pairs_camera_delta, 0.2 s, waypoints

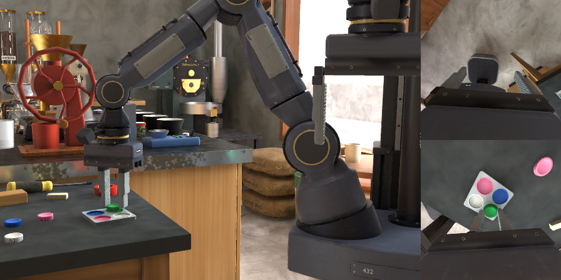R -196 124 986, -1 99 14, -94 -5 32, 29. L 194 -4 582, 0 99 14, -94 -5 32, 110. Camera 284, 1 -99 -13

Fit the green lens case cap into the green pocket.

R: position x=+0 y=+5 z=+0 grip=-5 | L: rotation rx=+0.0 ry=+0.0 rz=+0.1
